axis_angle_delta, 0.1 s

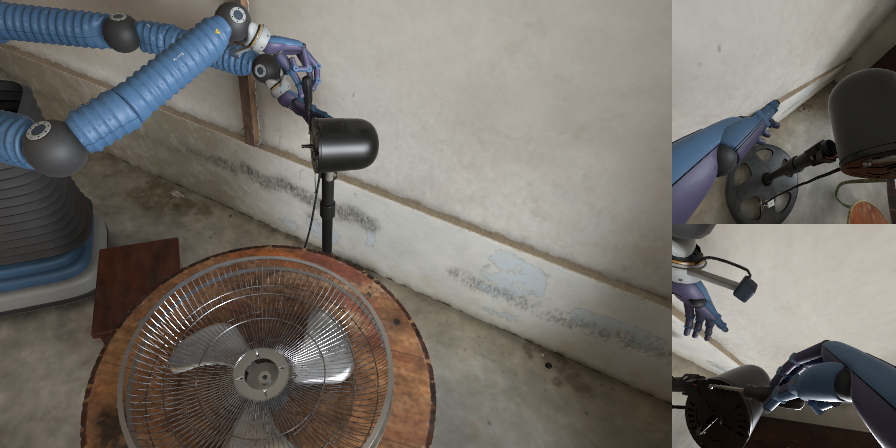R 1031 -421 964, 33 -52 -78, 92 37 14, 17, tips 15 26 145, 23 55 142, 7 61 142, -9 36 58. L 1046 -358 763, -11 -87 -49, -88 -15 45, 5, tips 62 -120 84, 26 -137 132, -5 -143 138, -21 -132 135. Camera 765 -1476 1616, 23 65 -73, 96 -29 5

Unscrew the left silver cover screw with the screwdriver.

right position: 0.0 -0.1 -0.1; rotation: -0.72 0.49 0.50 0.2; gripper: 0.2; thumb: -0.1 2.6 -0.2; index: -0.1 -0.6 -0.2; middle: -0.1 -1.6 -0.7; ring: 0.0 0.0 0.0
left position: 0.0 0.0 -0.1; gripper: 0.5; thumb: 0.0 -0.1 0.0; middle: 0.0 0.0 0.0; ring: 0.0 -0.1 0.0
